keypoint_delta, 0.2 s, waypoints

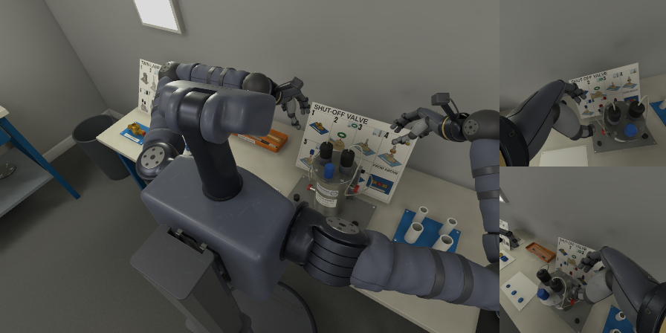R 340 591 597, -60 77 22, 34 0 94, 39, tips 15 20 124, 24 74 126, 6 74 125, -10 40 66, -21 39 59. L 91 598 711, 36 93 -12, -41 4 -91, 56, tips 15 -11 124, 24 -83 125, 6 -82 125, -10 -40 66, -21 -39 60. Base. Camera 1034, -9 75 66, 99 12 0

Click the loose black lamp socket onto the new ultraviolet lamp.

R500500500499500495501500503t500500500i500500500m500501500r500500500l501500499 L467502517527484480525488491t499501500i500500500m500500500r500500499l500500500 B500500500
